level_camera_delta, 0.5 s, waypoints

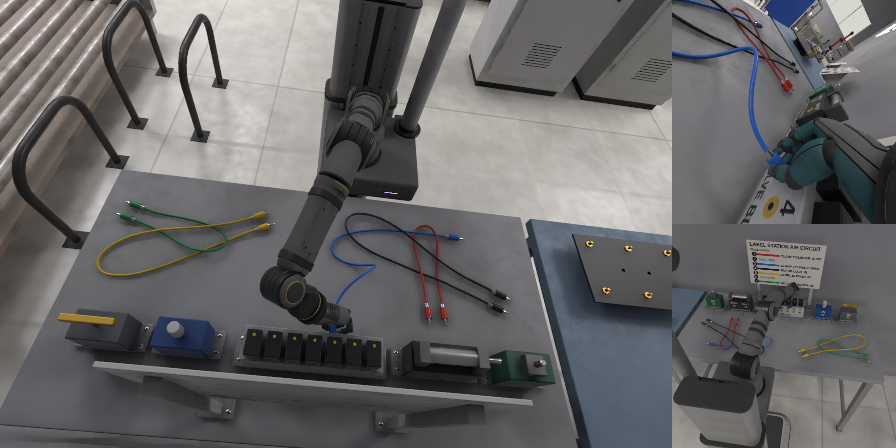R 77 769 199, 0 99 -15, 100 0 -4, 9, tips 13 30 103, 20 52 106, 4 52 105. Base. Camera 825, 9 85 52, 99 -11 0

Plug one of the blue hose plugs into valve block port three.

R498501493500501500491t501523490i498485494m501485493 B500500500
